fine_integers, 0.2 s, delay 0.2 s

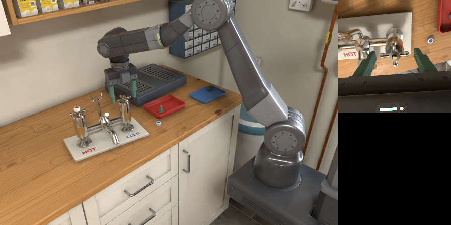R 605 221 158, 0 0 -100, -19 -98 0, 77. Camera -264 785 708, 63 -58 -52, -68 -73 -2
60527,22085,15826,31254,-2964,-41,7690

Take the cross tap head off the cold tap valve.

60491,22101,15849,31253,-2966,23,4802
